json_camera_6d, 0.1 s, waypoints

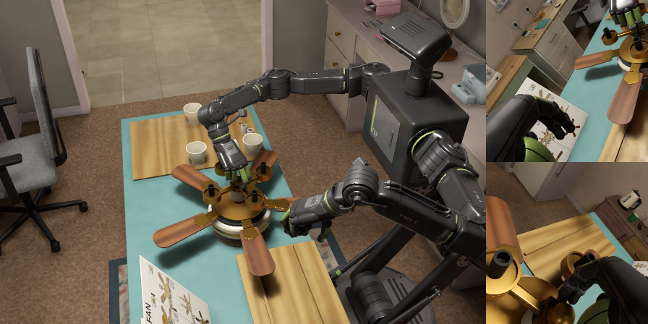R -15 55 1536, 4 78 63, 58 50 -65, 39, tips 15 20 124, 24 73 125, 7 74 125, -9 41 66, -21 39 59. L 149 166 1142, 3 77 63, 92 22 -32, 49, tips 15 -15 124, 24 -78 125, 6 -79 126, -9 -40 66, -22 -39 60. Base. Camera 1220, -4 -78 -63
{"right": {"position": [-0.015, 0.055, 1.536], "rotation": [0.814, -0.389, 0.431, 0.579, 0.496, -0.647], "gripper": 0.039, "thumb": [0.015, 0.020, 0.124], "index": [0.024, 0.073, 0.125], "middle": [0.007, 0.074, 0.125], "ring": [-0.009, 0.041, 0.066], "little": [-0.021, 0.039, 0.059]}, "left": {"position": [0.149, 0.166, 1.142], "rotation": [0.388, -0.593, 0.705, 0.921, 0.221, -0.321], "gripper": 0.049, "thumb": [0.015, -0.015, 0.124], "index": [0.024, -0.078, 0.125], "middle": [0.006, -0.079, 0.126], "ring": [-0.009, -0.040, 0.066], "little": [-0.022, -0.039, 0.060]}, "base": [0.000, 0.000, 0.000]}

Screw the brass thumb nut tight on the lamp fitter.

{"right": {"position": [-0.015, 0.055, 1.536], "rotation": [0.834, -0.380, 0.401, 0.550, 0.513, -0.659], "gripper": 0.028, "thumb": [0.015, 0.025, 0.124], "index": [0.024, 0.067, 0.125], "middle": [0.007, 0.068, 0.125], "ring": [-0.010, 0.041, 0.066], "little": [-0.021, 0.039, 0.059]}, "left": {"position": [0.149, 0.167, 1.141], "rotation": [0.386, -0.595, 0.705, 0.922, 0.222, -0.318], "gripper": 0.049, "thumb": [0.015, -0.014, 0.124], "index": [0.024, -0.078, 0.125], "middle": [0.006, -0.079, 0.126], "ring": [-0.009, -0.040, 0.066], "little": [-0.021, -0.038, 0.058]}, "base": [0.000, 0.000, 0.000]}
